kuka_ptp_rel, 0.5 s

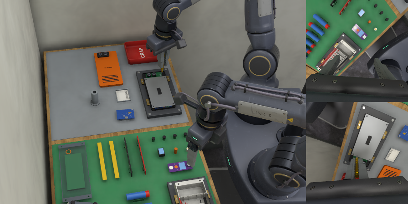R joints 22 11 36 108 -27 70 -99, 386 -213 101, 0 0 -100, 83 56 0, 7. L joints -30 -4 -6 114 -19 79 -14, 311 180 156, 0 0 -100, -68 -73 0, 88. Torso joints 398. Base. Camera 512 827 1069, -7 -67 -74, -100 5 4

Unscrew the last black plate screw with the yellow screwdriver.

R: PTP_REL {A1 -4.50, A2 1.77, A3 -4.40, A4 -2.03, A5 -0.24, A6 -0.01, A7 59.26}
R: GRIP(4.4)
L: PTP_REL {A1 0.03, A2 0.04, A3 -0.04, A4 0.10, A5 -0.01, A6 -0.15, A7 -0.02}
